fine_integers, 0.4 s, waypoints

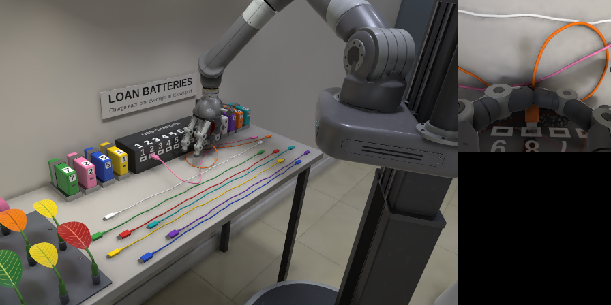R 505 -277 49, -4 7 -100, 45 89 4, 0, tips 0 -12 159, 30 94 177, 0 7 161, -30 93 176. Base. Camera 223 848 608, 16 -88 -46, -97 -22 8
50508,-27654,4923,-7104,-30051,-903,0,0,-1240,15874,3034,9368,17670,0,685,16136,-3034,9323,17646,0,0,0

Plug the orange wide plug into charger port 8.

51493,-28098,4913,-7096,-30056,-895,0,0,-29,15066,3034,9355,17680,0,-1311,14731,-3034,9308,17678,25,0,-2
